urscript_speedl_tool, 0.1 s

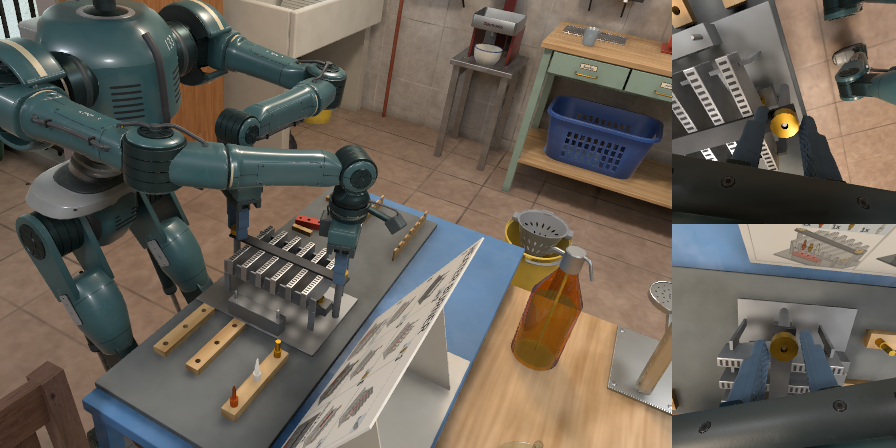R 72 630 791, 0 100 0, -18 0 -98, 31. L -128 631 901, 0 100 0, -51 0 86, 31. Base. Camera 759, 6 56 83, 100 -10 0

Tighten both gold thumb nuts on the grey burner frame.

speedl(in_tool([-0.001, -0.004, 0.001, 0.00, 0.00, 0.00]), a=5) # right
rq_move(254) # right
speedl(in_tool([0.000, 0.000, 0.000, 0.01, 0.01, -0.04]), a=5) # left
rq_move(254) # left
set_base([0.000, 0.000, 0.00])
